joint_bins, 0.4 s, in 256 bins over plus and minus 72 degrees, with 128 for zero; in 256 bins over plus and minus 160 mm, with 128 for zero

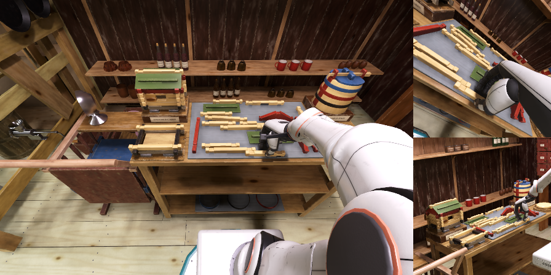R joints 24 -15 138 25 30 -58, 477 -106 55, -1 0 -100, 100 0 -1, 25, tips 22 43 177, 34 90 178, 9 90 178, -14 57 93, -30 55 84. Torso joints 369. Base. Camera 19 155 634, 67 -1 -74, -1 -100 0

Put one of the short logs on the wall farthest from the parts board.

128 131 130 137 123 121 47 128 128 128 128 128 128 128 128 128 128 128 128 128 128 128 128 128 128 128
